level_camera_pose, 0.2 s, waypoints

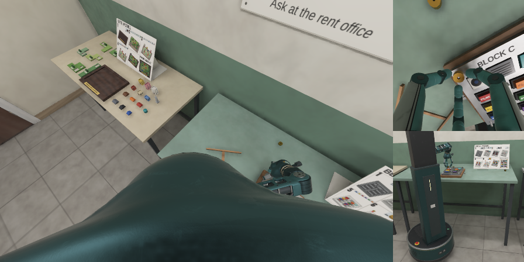R 399 792 149, 0 100 0, -17 0 -99, 34, tips 0 -24 152, 22 13 152, -23 13 153. Base. Head -7 62. Camera 1707, 0 88 47, 100 0 0
R600698287500600500483500401034t500500500i500500500m500500500 B500500500 E500500

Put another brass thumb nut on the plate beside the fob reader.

R600697288500600500488500401038t500498500i501501500m499501500
